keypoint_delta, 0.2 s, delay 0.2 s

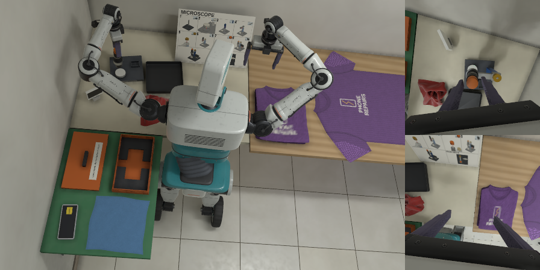R 420 1427 1163, 0 100 0, 100 0 -8, 128. L -273 1572 1309, 1 100 0, -35 0 94, 54. Base. Camera 1789, 9 88 47, 99 -10 0

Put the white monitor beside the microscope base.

L494471492499500500501500500 B500500500
